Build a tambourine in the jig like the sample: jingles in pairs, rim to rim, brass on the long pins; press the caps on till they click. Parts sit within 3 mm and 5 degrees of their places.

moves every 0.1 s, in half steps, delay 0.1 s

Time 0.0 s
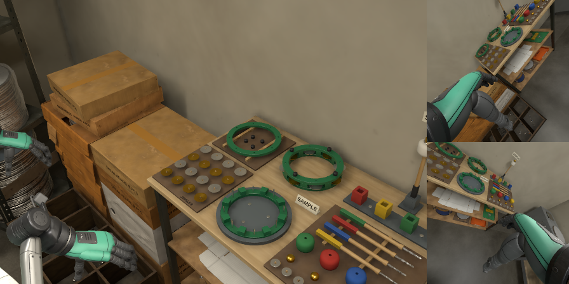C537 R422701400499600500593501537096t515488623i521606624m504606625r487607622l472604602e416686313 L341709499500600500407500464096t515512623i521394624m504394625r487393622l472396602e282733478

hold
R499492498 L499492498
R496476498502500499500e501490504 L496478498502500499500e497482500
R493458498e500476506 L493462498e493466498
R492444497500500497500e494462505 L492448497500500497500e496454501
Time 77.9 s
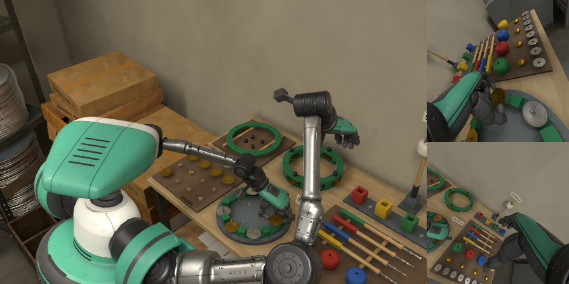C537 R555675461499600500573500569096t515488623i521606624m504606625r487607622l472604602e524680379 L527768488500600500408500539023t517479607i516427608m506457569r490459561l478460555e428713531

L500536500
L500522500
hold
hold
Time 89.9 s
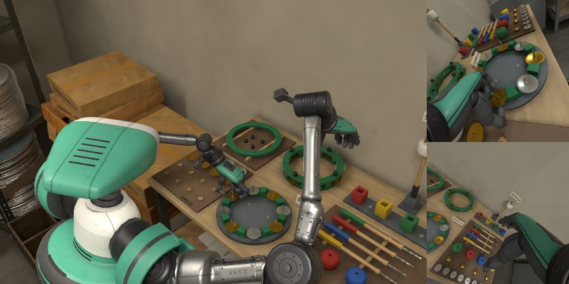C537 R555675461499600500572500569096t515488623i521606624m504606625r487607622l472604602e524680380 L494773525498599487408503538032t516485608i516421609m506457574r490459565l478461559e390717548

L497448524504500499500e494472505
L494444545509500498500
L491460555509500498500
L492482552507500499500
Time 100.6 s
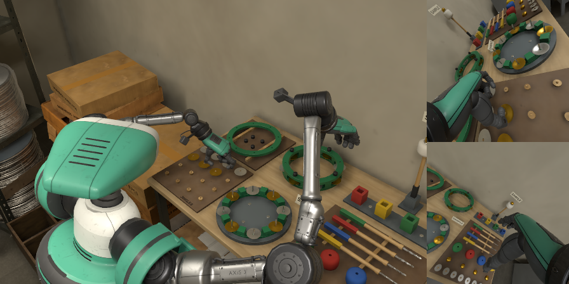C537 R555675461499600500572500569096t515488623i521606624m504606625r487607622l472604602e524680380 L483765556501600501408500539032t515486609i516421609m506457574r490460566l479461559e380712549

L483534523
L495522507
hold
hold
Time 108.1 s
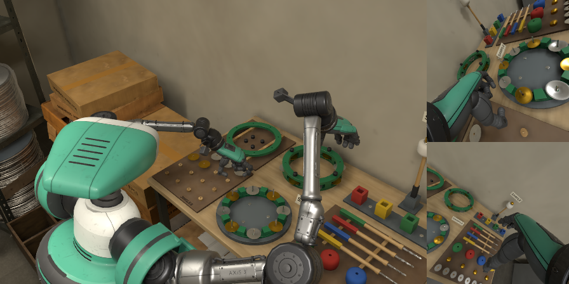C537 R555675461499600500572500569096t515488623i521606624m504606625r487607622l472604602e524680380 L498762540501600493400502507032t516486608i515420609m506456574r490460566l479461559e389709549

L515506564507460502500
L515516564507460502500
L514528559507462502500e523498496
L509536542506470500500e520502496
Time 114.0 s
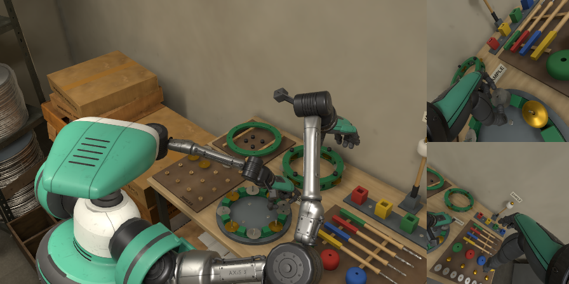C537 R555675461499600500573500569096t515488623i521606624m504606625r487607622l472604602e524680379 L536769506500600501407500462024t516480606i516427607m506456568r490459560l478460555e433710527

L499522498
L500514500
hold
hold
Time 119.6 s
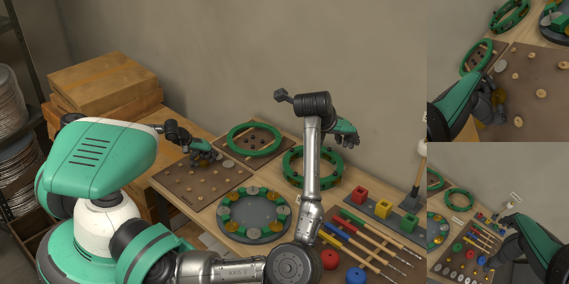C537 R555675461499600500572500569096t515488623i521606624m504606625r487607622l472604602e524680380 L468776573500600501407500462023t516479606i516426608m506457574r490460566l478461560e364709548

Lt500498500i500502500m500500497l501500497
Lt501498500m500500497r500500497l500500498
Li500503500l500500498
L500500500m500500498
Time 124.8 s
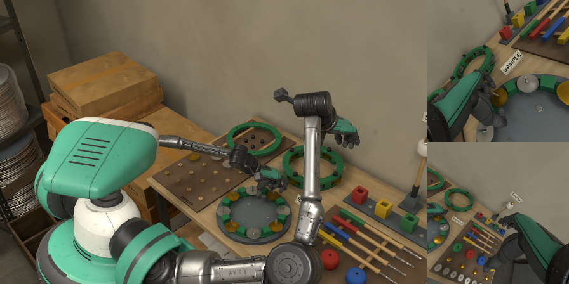C537 R555675461499600500572500569096t515488623i521606624m504606625r487607622l472604602e524680380 L529773524506599491407502462032t516485608i516421609m506457575r490460565l478461560e420714537

L489456509e486474512
L468448527e468468524
L447456545501500502500
L430472560504500502500
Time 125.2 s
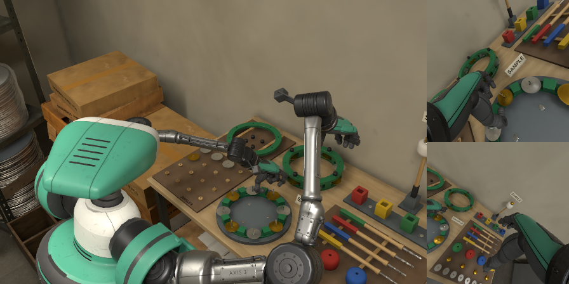C537 R555675461499600500572500569096t515488623i521606624m504606625r487607622l472604602e524680380 L526765526506599491407502462032t516485608i516421609m506457575r490460566l478461560e417710539

L421488567
L418496570503500503500e418492530
L416500569503500503500e419490525
L418500570503500503500e421492518
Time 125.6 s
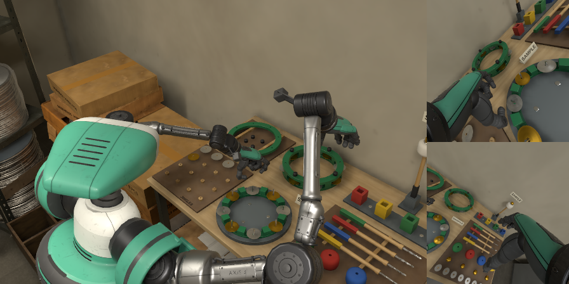C537 R555675461499600500572500569096t515488623i521606624m504606625r487607622l472604602e524680380 L511762539505600493407502462032t516485608i516421609m506457575r490460566l478461560e401708547

L418500570503500503500e419496513
L418500567503500503500e423496508
L416502569504500505500
L419498569
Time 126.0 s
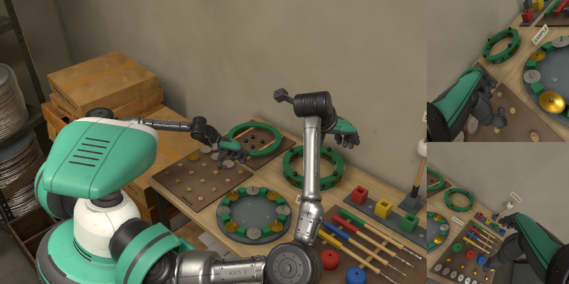C537 R555675461499600500573501569096t515488623i521606624m504606625r487607622l472604602e524680380 L494762554504600495408501462032t516485608i516421609m506457575r490460566l478461560e384707550

L419500569503500503500
L419498569504500502500
L416502569505500503500
L416506569e444494490
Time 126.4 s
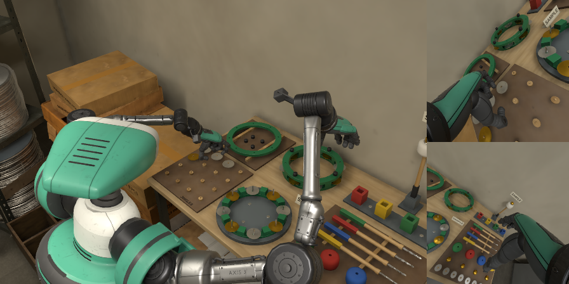C537 R555675461499600500572501569096t515488623i521606624m504606625r487607622l472604602e524680379 L477762568502600498407501462032t516485608i516421609m506457575r490460566l478461560e369707549

L422514566503500503500
L430526560
L445536544503500503500
L468536524
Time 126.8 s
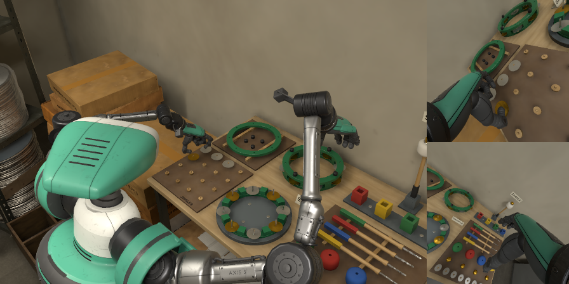C537 R555675461499600500572500569096t515488623i521606624m504606625r487607622l472604602e524680380 L461765582501600500407501462032t516485608i516421609m506457575r490460566l478461560e359706547

L488526510
L497514503
hold
hold
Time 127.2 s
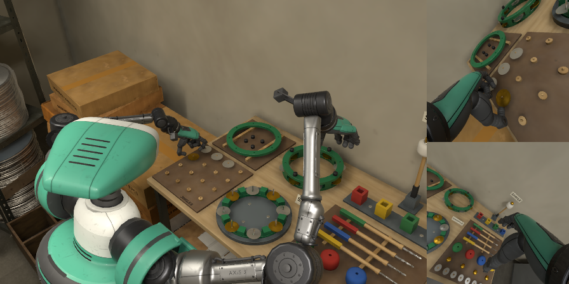C537 R555675461499600500573500569096t515488623i521606624m504606625r487607622l472604602e524680380 L457771585500600501407500462032t516485608i516421609m506457575r490460566l478461560e357708546

hold
L502508499
L502518499
L502526499
L500524500
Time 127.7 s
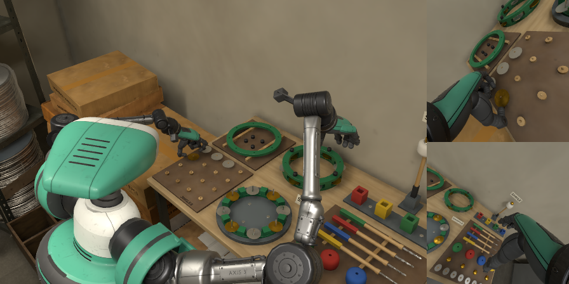C537 R555675461499600500572500569096t515488623i521606624m504606625r487607622l472604602e524680380 L457772585500600501407500462032t516485608i516421609m506457575r490460566l478461560e357708546

L499516498
hold
hold
hold
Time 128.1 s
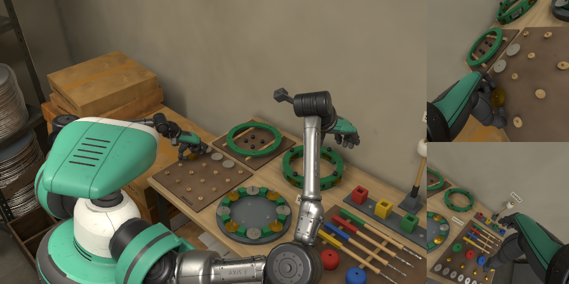C537 R555675461499600500572500569096t515488623i521606624m504606625r487607622l472604602e524680380 L457776585500600501407500462032t516485608i516421609m506457575r490460566l478461560e358709546

Lt501495498i501505499
L498498501t501490498
Lt500496499
Lt500497500i500505500
Lt500502499i500502499
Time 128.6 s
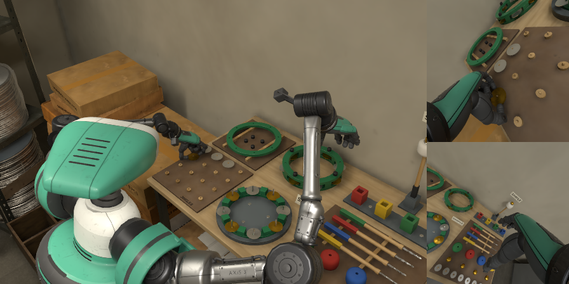C537 R555675461499600500572500569096t515488623i521606624m504606625r487607622l472604602e524680380 L457776585500600501407500462023t517479607i517425608m506457575r490460566l478461560e358709546

Lt500500499i500502499m500500497r500500498l501500498
Li501502499r500500497l501500497
Lm500500497
Lm500500497r500500497l500500498
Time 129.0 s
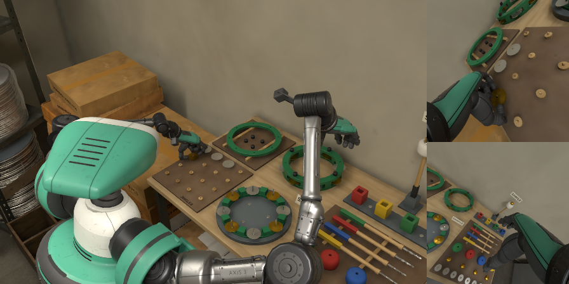C537 R555675461499600500573500569096t515488623i521606624m504606625r487607622l472604602e524680380 L457776585500600501408500462024t516480606i517427607m506457573r490460565l479461559e358709546

Lt500499500m500500497r500499498l500499498
Lt501498500i500503500
Li500503499r500499499
hold
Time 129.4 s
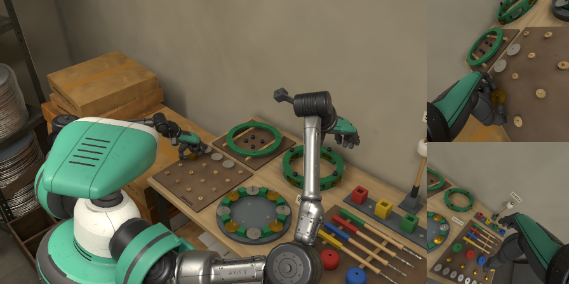C537 R555675461499600500572500569096t515488623i521606624m504606625r487607622l472604602e524680380 L457776585500600501408500462023t516480606i517427608m506457569r490460562l479460556e358709546

L499498498
L499494498
L500482500
L500468497t499498499
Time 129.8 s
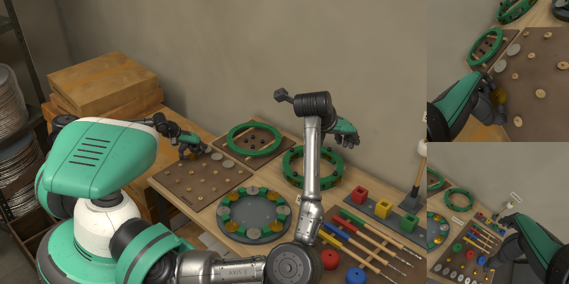C537 R555675461499600500573501569096t515488623i521606624m504606625r487607622l472604602e524680380 L457775585500600501407500462023t517480607i517427607m506457569r490459561l479460555e358709546

L507446481
L516436457
L527448430e497482500
L536470409e504486502
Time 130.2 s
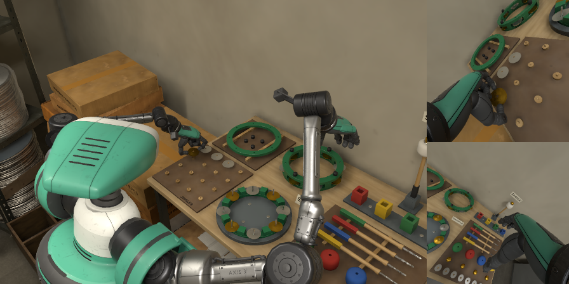C537 R555675461499600500572500569096t515488623i521606624m504606625r487607622l472604602e524680380 L458766581500600501407500462023t516479606i517427607m506457569r490459561l479460555e356707546

L541488397
L543496393
L541500394
L541500394
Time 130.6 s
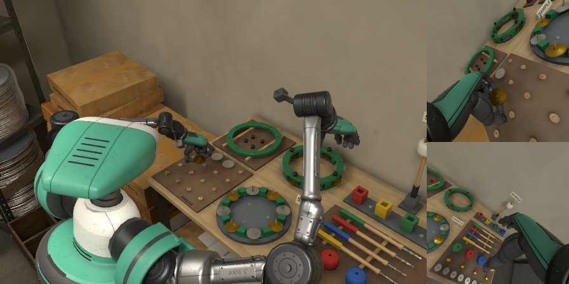C537 R555675461499600500572500569096t515488623i521606624m504606625r487607622l472604602e524680379 L465762564500600501408500462023t516479606i517427607m506457569r490459561l479460555e359706547

L540500393e544498512
L541500391499500498500
L541498394
L541500394
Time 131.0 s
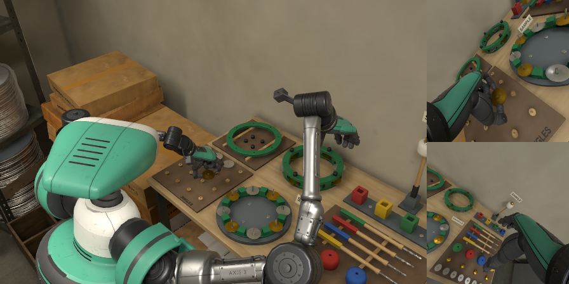C537 R555675461499600500573500569096t515488623i521606624m504606625r487607622l472604602e524680380 L473762542500600501407500462023t516479606i517427607m506457569r490459561l479460555e368706549

L540500393
L541498391e588504499
L541498391e596502492
L541500394e598504485
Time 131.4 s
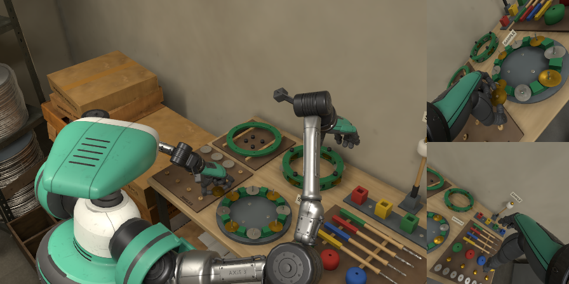C537 R555675461499600500572500569096t515488623i521606624m504606625r487607622l472604602e524680380 L481762519500600501408500462023t516479606i517427607m506457569r490459561l479460555e385708550

L538504399e595508479
L534504408e587508473
L524508430e566510475
L516510454499500498500e541508483
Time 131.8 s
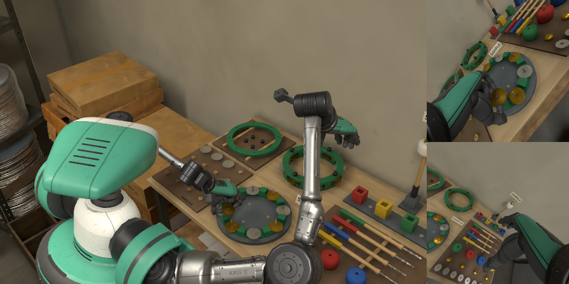C537 R555675461499600500573501569096t515488623i521606624m504606625r487607622l472604602e524680380 L490763496500600501408500462023t516479606i517427607m506457569r490459561l479460555e405709545

L506508479e519506492
hold
hold
L500500500
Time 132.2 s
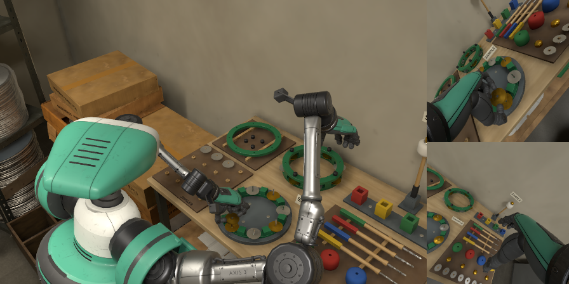C537 R555675461499600500572501569096t515488623i521606624m504606625r487607622l472604602e524680380 L492764490500600501408500462023t516479606i517427607m506457569r490459561l479460555e410710543

L500500500497500500500
L497504503489500493500
L494510505482500489500
L494516502485500492500
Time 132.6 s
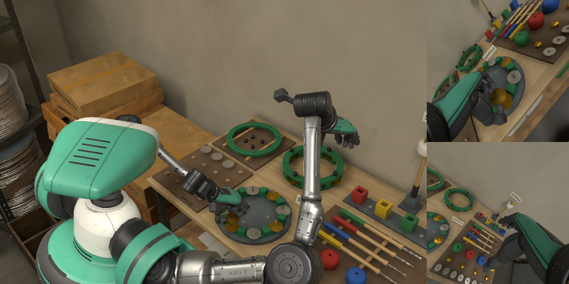C537 R555675461499600500572500569096t515488623i521606624m504606625r487607622l472604602e524680380 L492765490502600498408501462023t516479606i517427607m506457569r490459561l479460555e408711544

L497520500
L500522500
L500524500
L500526500
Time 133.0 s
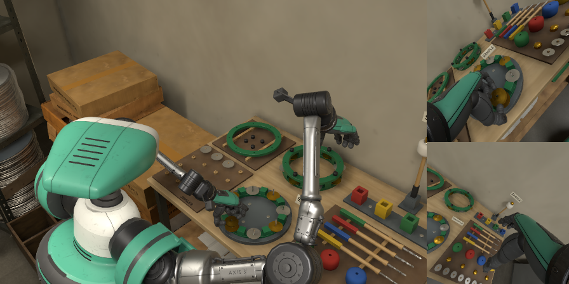C537 R555675461499600500572500569096t515488623i521606624m504606625r487607622l472604602e524680380 L492768490505599491408501462023t516479606i517427607m506457569r490459561l479460555e404715545

L499524498
L499514498
L500504500
hold
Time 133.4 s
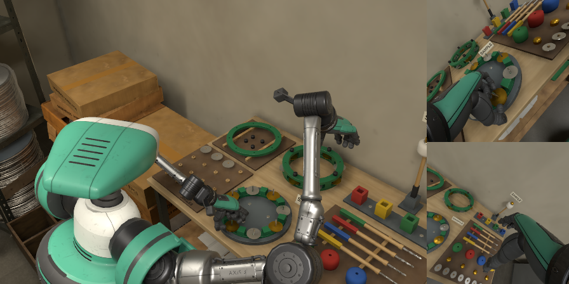C537 R555675461499600500573500569096t515488623i521606624m504606625r487607622l472604602e524680380 L492773490505599491408501462023t516479606i517427607m506457569r490459561l479460555e404717544

hold
Lt500498500
Lt500500501i500501500m500500501r500500501l500500501
Lt499504501i499497501m500500504r500500502l500501502
Lt499506502i499494502m500500505r500501505l501502503
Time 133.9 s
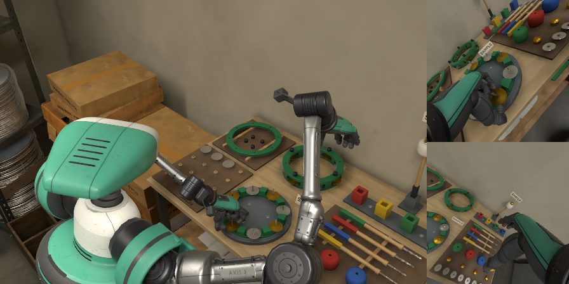C537 R555675461499600500572500569096t515488623i521606624m504606625r487607622l472604602e524680380 L492773490505599491408501462023t516480607i517427607m506457569r490459561l479460556e404717544

Li499493501m500500504l501501503
Li499496501r500500502l500500502
L500498500t500501500i500499500r500500501
L500484500
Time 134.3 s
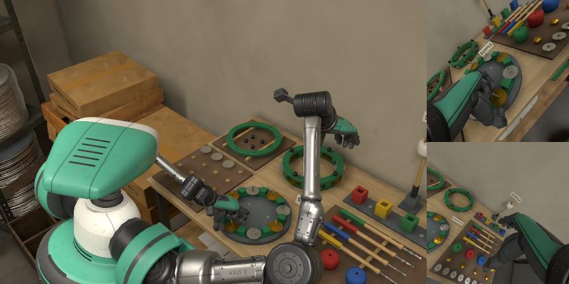C537 R555675461499600500572500569096t515488623i521606624m504606625r487607622l472604602e524680380 L492773490505599491408501462032t515485609i516421609m506457574r490460566l479461559e404717544

L498466504
L498450525e485466510
L499446551501500502500
L499462579504500502500
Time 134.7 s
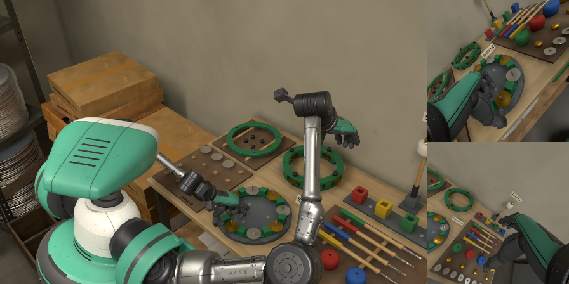C537 R555675461499600500572500569096t515488623i521606624m504606625r487607622l472604602e524680380 L492767492505599491408501462032t515485608i516421609m506457574r490460566l478461559e403714545

L499482595
L499494603504500502500
L499498606
L499498606504500502500e458488507
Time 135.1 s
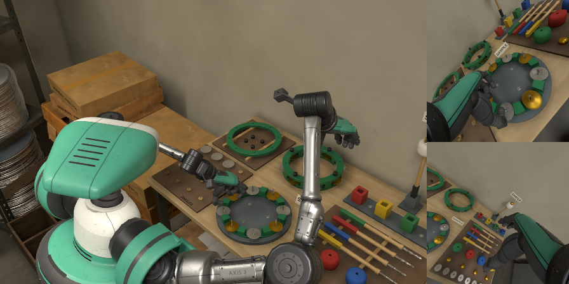C537 R555675461499600500572500569096t515488623i521606624m504606625r487607622l472604602e524680380 L492762510504600493408501462032t515485608i516421609m506457574r490460566l478461559e393710549

L497500605504500502500e467486504
L497498605505500503500
L497502605
L499498606504500502500
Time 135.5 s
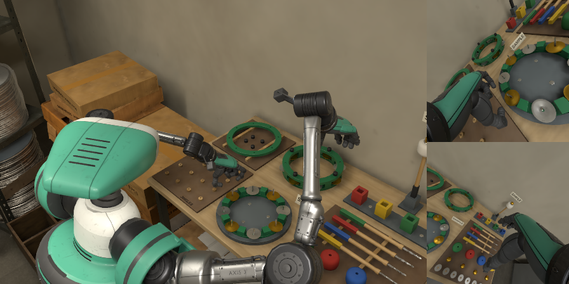C537 R555675461499600500573500569096t515488623i521606624m504606625r487607622l472604602e524680380 L492762532502600496407501462032t515485608i516421609m506457574r490460566l478461559e386708550

L497502605504500502500
L499504603504500502500
L498508602504500502500
L498518593504500502500
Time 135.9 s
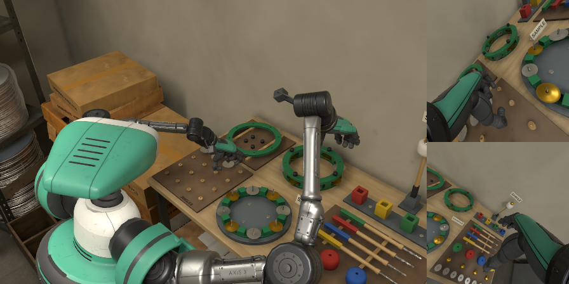C537 R555675461499600500573500569096t515488623i521606624m504606625r487607622l472604602e524680380 L492763554501600498407500462032t515485608i516421609m506457574r490460566l478461559e383708550

L498530581e512506498
L499536551503500500500
L498532525
L498522507
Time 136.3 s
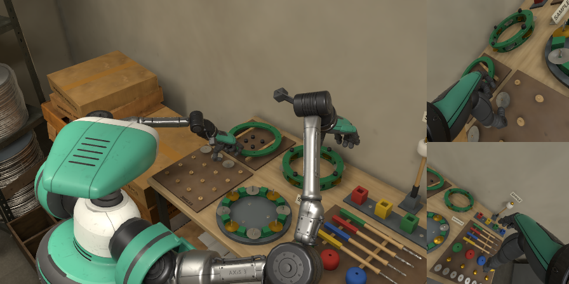C537 R555675461499600500572500569096t515488623i521606624m504606625r487607622l472604602e524680379 L492767570500600500407500462032t515485608i516421609m506457574r490460566l478461559e385709549

hold
hold
hold
L500508500
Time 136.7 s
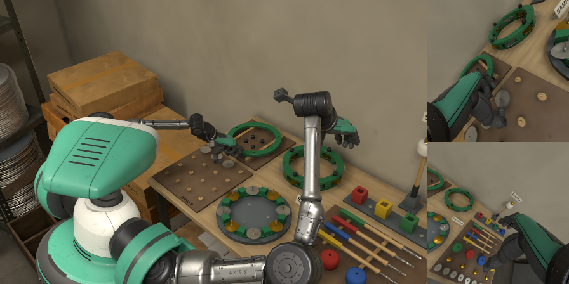C537 R555675461499600500573500569096t515488623i521606624m504606625r487607622l472604602e524680379 L492771572500600500407500462032t515485608i516421609m506457574r490460566l478461559e386710549

L500518500
L500526500
L498524501
L497516500501500502500
